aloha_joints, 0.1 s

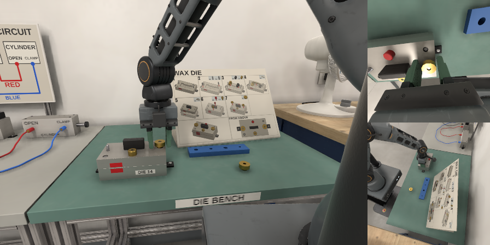R joints -43 24 110 0 46 -146, 372 293 77, 0 0 -100, 17 -99 0, 36. Torso joints 455. Base. Camera -90 234 276, 95 -2 -30, -2 -100 -1
[-0.754, 0.413, 1.918, -0.002, 0.806, -2.556, 0.38, 0.455, 0.000, 0.000, 0.000]

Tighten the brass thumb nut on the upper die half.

[-0.754, 0.415, 1.916, 0.001, 0.810, -2.556, 0.00, 0.455, 0.000, 0.000, 0.000]
